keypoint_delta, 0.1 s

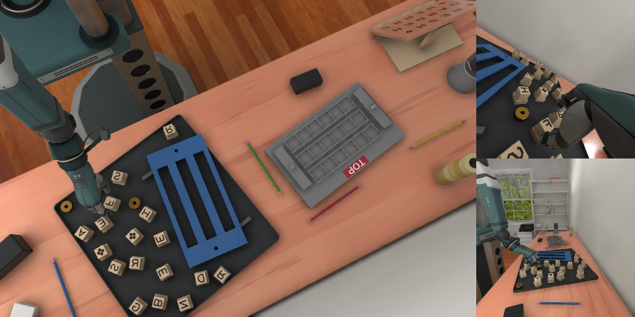R -335 1039 151, 17 97 -16, 15 -19 -97, 30, tips 15 16 124, 15 78 125, 6 44 74. Base. Camera 1849, 0 97 24, 100 0 0

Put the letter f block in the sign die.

R526501509435499478466499488t500500500i500500500m500500499 B500500500
